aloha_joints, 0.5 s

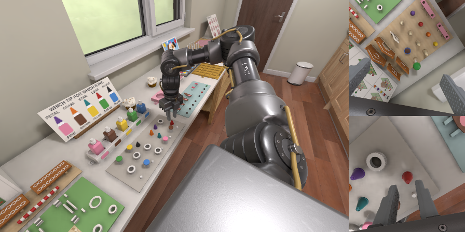R joints 120 64 -133 105 -71 8 -38, 450 -495 55, 0 0 -100, -24 -97 0, 27. L joints 156 37 -132 115 -75 46 -159, 421 321 332, 0 0 -100, -72 69 0, 110. Torso joints 676. Base. Camera 101 -66 553, 46 -59 -67, -79 -61 0
[2.726, 0.647, -2.311, 2.010, -1.304, 0.804, -2.775, 1.00, 2.089, 1.109, -2.329, 1.834, -1.239, 0.140, -0.663, 0.25, 0.676, 0.000, 0.000, 0.000]

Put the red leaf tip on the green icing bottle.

[2.730, 0.645, -2.311, 2.005, -1.308, 0.809, -2.780, 1.00, 1.949, 1.124, -2.256, 1.805, -1.204, 0.076, -0.686, 0.25, 0.674, 0.000, 0.000, 0.000]
